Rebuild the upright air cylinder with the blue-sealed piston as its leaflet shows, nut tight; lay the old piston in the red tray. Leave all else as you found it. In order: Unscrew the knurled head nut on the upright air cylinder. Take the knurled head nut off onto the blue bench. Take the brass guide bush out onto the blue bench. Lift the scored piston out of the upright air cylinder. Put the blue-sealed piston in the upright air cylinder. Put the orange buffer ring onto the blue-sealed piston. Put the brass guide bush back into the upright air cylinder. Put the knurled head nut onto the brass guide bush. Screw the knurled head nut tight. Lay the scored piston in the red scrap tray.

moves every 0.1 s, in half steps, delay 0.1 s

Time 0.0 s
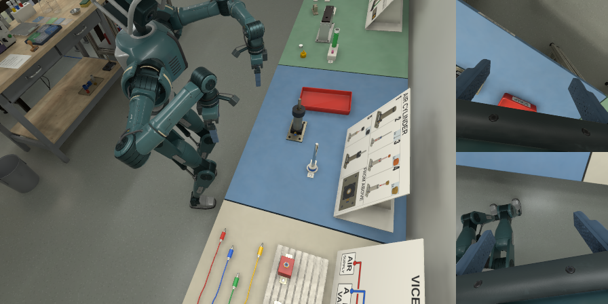C554 R468686412500600499501499400110e411657370 L509704498500600501499499600110e481653567

hold
R500506500 L500506500
R500518500e500518500 L500518500e500518500
R500536500e500536500 L500536500e500536500
R500548500e500546500 L500548500e500546500
R500552500e498548501 L500552500e500546500
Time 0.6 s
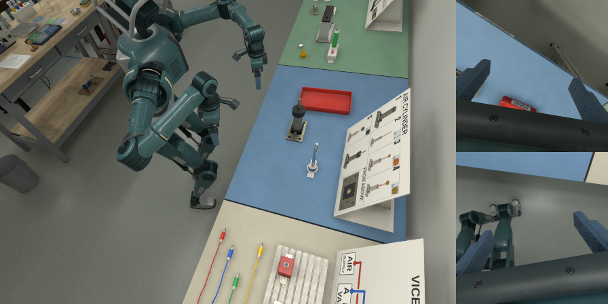C554 R468691412500600499501499400110e411661370 L509709498500600501499499600110e481657567

R500548500e500546500 L500548500e500546500
R500544500e500544500 L500544500e500546500
R500536500e502540499 L500536500e500540500
R500522500e503528501 L500522500e500530500
hold
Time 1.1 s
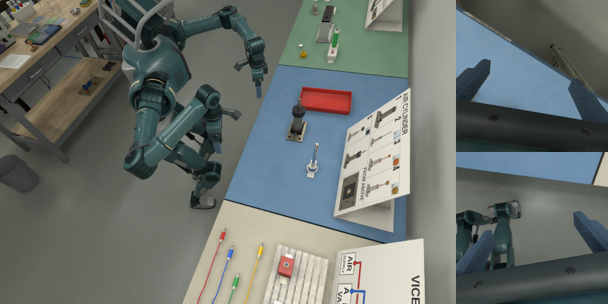C554 R468703412500600499501499400110e411673370 L509721498500600501499499600110e481669567

hold
hold
hold
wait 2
B500497499
B501493497
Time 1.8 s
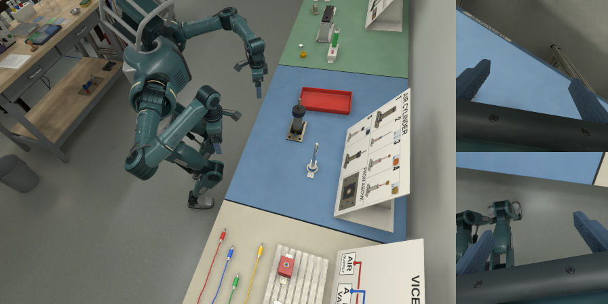C554 R468703412500600499501499400110e411674370 L509721498500600501499499600110e481671567

B501489495
B501486494
B502483492
B502480491
B502476490
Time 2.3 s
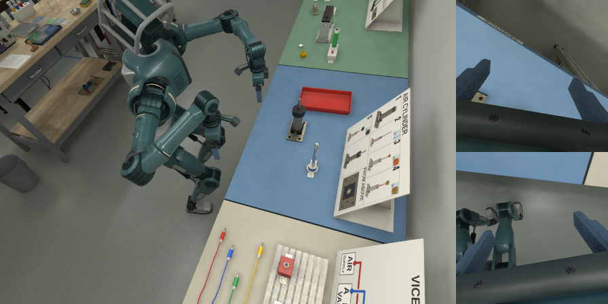C554 R467703404500600499499499400110e409674364 L509721490500600500501500600110e483671560

B503473489
B503471487
B503469486
B503467485
B503465485
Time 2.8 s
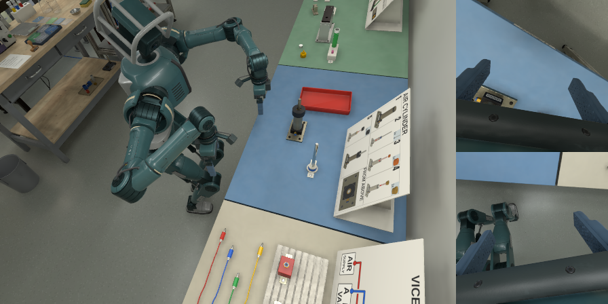C554 R464703387500600499495499400110e404674349 L510721470500600501505499600110e486671541

B503464484
B504462483
B504461483
B504460483
B503460483
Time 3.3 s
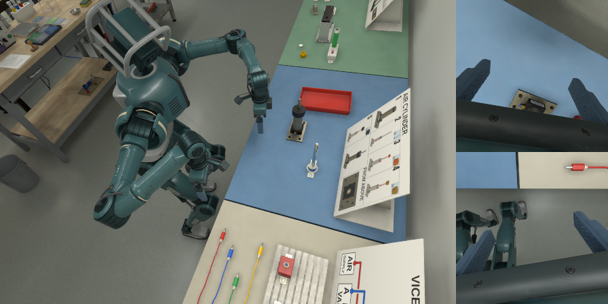C554 R458703363500600499489499401110e396674329 L509721443500600501511499599110e490671515

B503460482
B504461482
B504462483
B504463484
B503463484
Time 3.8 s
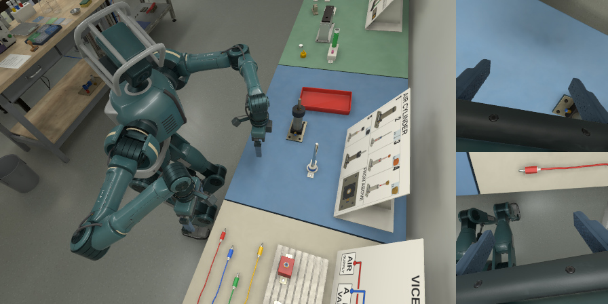C554 R451703337500600499482499402110e387674308 L507721415500600501518499598110e492671488

B503465485
B503467486
B503470486
B503472487
B502475489
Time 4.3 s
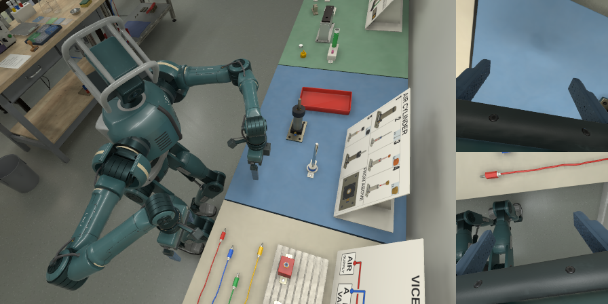C554 R443703316500600499477499403110e377674290 L503721390500600501523499597110e493671464

B502477490
B502480491
B502484493
B501487495
B501491496
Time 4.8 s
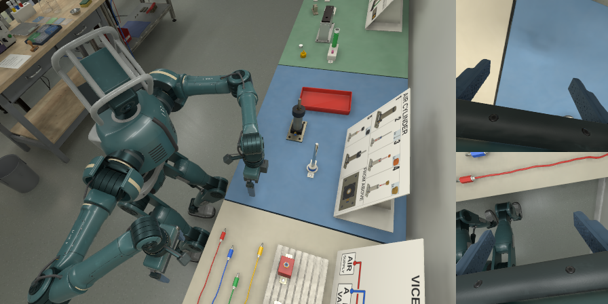C554 R437703303500600499473499404110e371674279 L500721375500600501527499596110e492671449

B501494497
hold
hold
hold
hold
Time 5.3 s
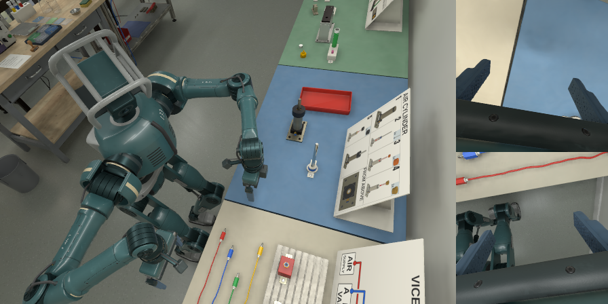C554 R436703300500600499473499404110e369674276 L499721371500600501527499596110e492671445

hold
L514484523500500500460
L528466549
L542452570498498501500
L548446581
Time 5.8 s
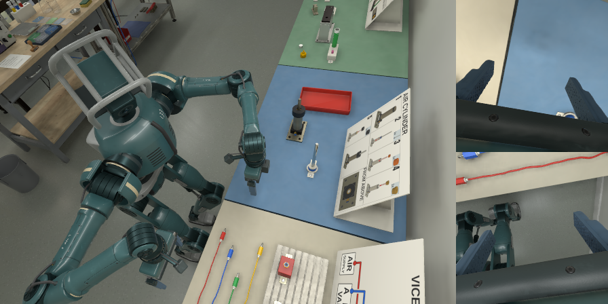C554 R436703300500600499473499404110e369674277 L502718376500600501527499596096e493669450

L550442586500498500500
L550440586
L550440586500496500500
L551442586
L552448588502498499500e484462552
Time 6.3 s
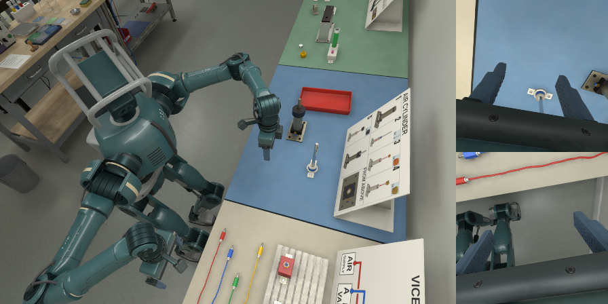C554 R436703300500600499473499404110e369674276 L515702398500600499525501597070e493664468

L553454591502498499500e482462551
L554462593e483476548
L557474596501498502500e482480545
L558484598e484484539
L558490598502498499500
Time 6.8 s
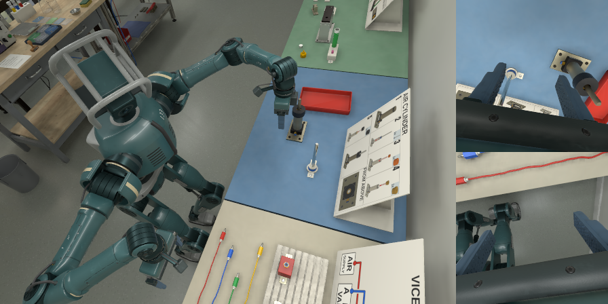C554 R436703300500600499473499404110e369675276 L530691423499600500523500597070e488657482

L558500598501496497500
L557506595
L546508575
L531506551
L516502526
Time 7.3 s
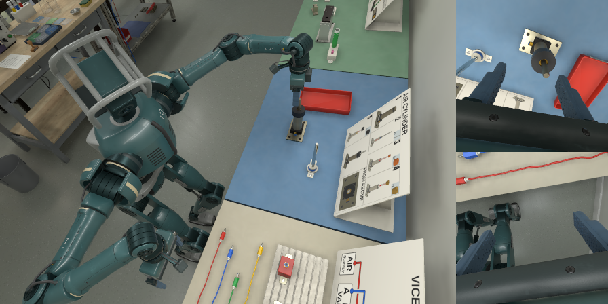C554 R436703300500600499473499404110e369674276 L544691447500600500521500598070e486658489

hold
L500500500
hold
L500504500
L506518504
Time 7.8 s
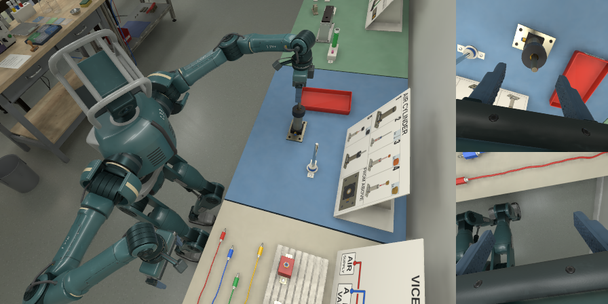C554 R436703300500600499473499404110e369674276 L546691451500600500522500598070e486658490

L509538507
L506560506
L503574503500500500493
L500580500
L499578498
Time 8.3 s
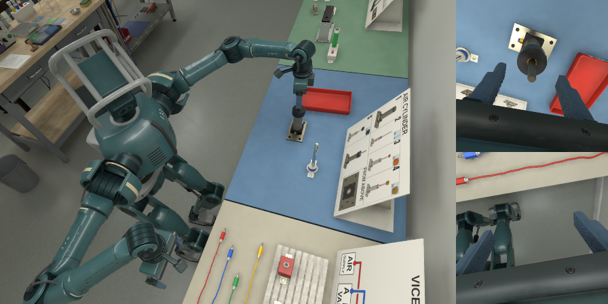C554 R436703300500600499473499404110e369674277 L548703452500600500522500598068e486663493

L500564500
L500546500
L500524500
hold
hold
